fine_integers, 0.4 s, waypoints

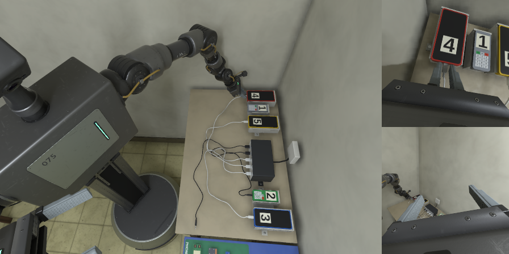R 389 -66 746, 36 93 -7, 86 -30 41, 110. L 232 813 55, 51 34 -79, 55 -83 0, 19. Base. Camera 568 10 1104, -37 36 -86, 78 62 -7
38930,-6649,74594,-13657,-14353,-17101,11000,23240,81269,5534,-26833,-8121,-9226,1882,0,0,0

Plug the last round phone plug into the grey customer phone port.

38872,-6708,74595,-13654,-14351,-17104,11000,22776,80249,8184,-26898,-7903,-9395,1882,-18,0,-1
